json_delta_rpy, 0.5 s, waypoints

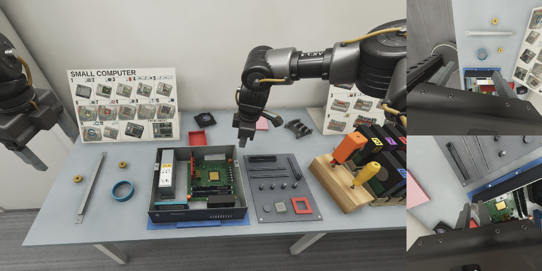R 582 -165 129, 4 0 -100, -97 25 -4, 19. L 430 310 307, 0 0 -100, 97 -23 0, 87. Base. Head -3 47. Camera 130 -4 651, 68 -3 -73, -5 -100 0

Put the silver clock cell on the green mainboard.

{"right": {"position": {"x": -4.7, "y": 138.3, "z": -12.8}, "rotation": {"roll": -1.0, "pitch": -1.7, "yaw": 12.7}, "grip": 0.12}, "left": {"position": {"x": 0.1, "y": 0.5, "z": -0.1}}, "head": {"pan": 0.2, "tilt": 0.1}}
